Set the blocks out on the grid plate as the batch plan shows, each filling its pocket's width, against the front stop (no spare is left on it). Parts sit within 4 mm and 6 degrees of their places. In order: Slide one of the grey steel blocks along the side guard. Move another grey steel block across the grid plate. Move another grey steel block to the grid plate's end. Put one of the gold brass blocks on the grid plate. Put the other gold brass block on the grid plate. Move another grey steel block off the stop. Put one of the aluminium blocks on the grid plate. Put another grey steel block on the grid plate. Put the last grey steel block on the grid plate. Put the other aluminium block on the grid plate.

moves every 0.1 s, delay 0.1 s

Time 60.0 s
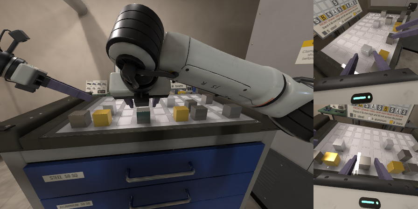C519 R488535339490558581599500512068e566520288 L434530347559557557569500428060e372540255 E502519

hold
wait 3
L500500501
L500501501
hold
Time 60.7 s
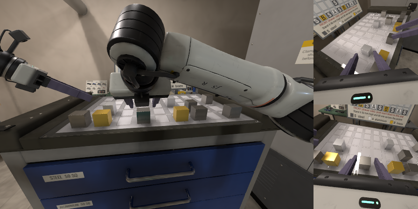C519 R488535339490558581599500513068e566521288 L434530347559557557569500428060e373540256 E502519

hold
hold
R500509505
R499518511
R498523515
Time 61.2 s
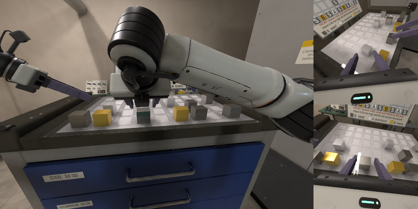C519 R488536339490558581599500513068e566521288 L434531347559557557569500428060e372540256 E502519

R498524515
R499519511
R499512507
R500506503
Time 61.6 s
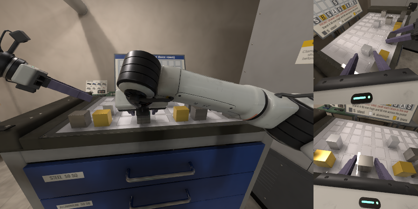C519 R487546345490558581599500513068e567527290 L434531347559557557569500428060e372540255 E502519

hold
hold
R500500500500500500460
R500500500500500500460
R500500500500500500460
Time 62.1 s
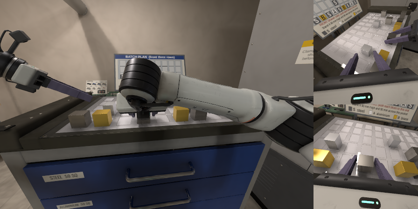C519 R487548347490558581599500513068e567528291 L434531347559557557569500428060e372540256 E502519

R500500500500500500460
R500500500500500500490
R500500500500500500490
R500499500500500500490
R500496500
R500491500
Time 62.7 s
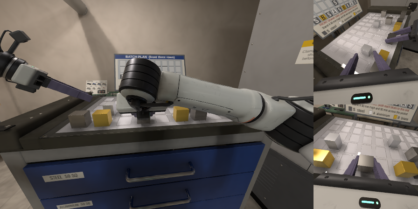C519 R487548347490558581599500513050e567528290 L434531347559557557569500428060e372540255 E502519

R500484500
R499480498
R500484497
hold
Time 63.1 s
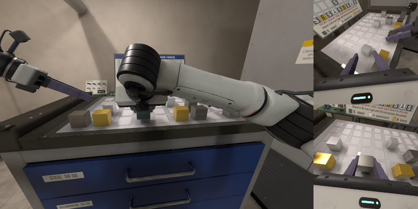C519 R487543346490558581599500513050e566526290 L434531347559557556569500428060e373540255 E502519

hold
R500498500
R501498501
R506497508501500501500
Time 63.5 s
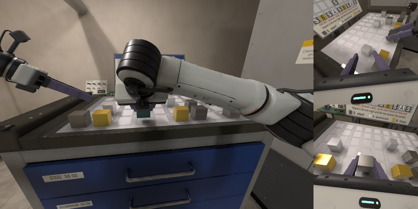C519 R487542347490558581599500513050e566525289 L434531347559557556569500428060e373540255 E502519

R512496517500500502500
R518496527500500503500
R522495533500500504500
R523496534500500504500
